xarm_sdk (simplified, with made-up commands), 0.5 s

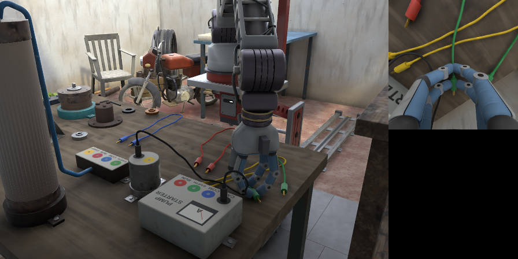R 847 423 15, -3 -3 -100, -77 64 0, 0, tips 18 -5 146, 18 4 147, -18 11 145, -18 -10 145. Camera 1405 702 395, -73 -57 -38, -61 80 -1
arm.set_servo_cartesian([846.7, 423.3, 14.6, -180.0, -2.5, -129.8])
arm.set_gripper_position(0)
arm.move_thumb(18.4, -4.6, 146.4)
arm.move_index(18.4, 3.6, 147.0)
arm.move_middle(-18.4, 10.9, 145.2)
arm.move_ring(-18.4, -9.9, 145.0)

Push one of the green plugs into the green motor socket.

arm.set_servo_cartesian([846.8, 422.9, 28.3, -179.3, -2.7, -128.8])
arm.move_thumb(18.4, 29.2, 121.8)
arm.move_index(18.4, -42.3, 106.0)
arm.move_middle(-18.4, -32.8, 112.1)
arm.move_ring(-18.4, 32.6, 113.1)
